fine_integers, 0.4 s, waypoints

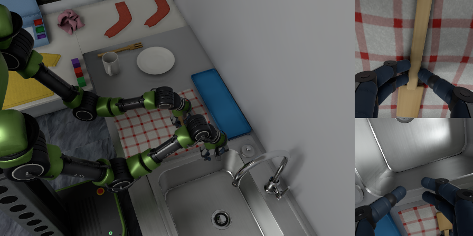R 686 -219 99, 0 1 -100, -98 18 0, 21, tips 0 -20 145, 12 19 146, -12 19 146. L 641 21 20, 3 0 -100, 100 0 3, 10, tips 0 14 145, 12 -13 146, -12 -14 146. Base. Camera 335 -793 1334, 18 53 -83, 94 -34 -1
68629,-21916,9940,-20062,24109,35,2145,0,-1975,14532,1151,1880,14611,-1151,1880,14611,64116,2073,2021,22042,22106,342,1038,0,1419,14469,1152,-1288,14586,-1151,-1369,14609,0,0,0

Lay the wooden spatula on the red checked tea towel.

68629,-21949,9934,-20075,24124,-4,2179,0,-2002,14540,1152,1910,14618,-1151,1910,14618,64091,2022,1960,22041,22104,340,1858,0,1855,14497,1151,-1782,14617,-1152,-1876,14639,-3,62,2
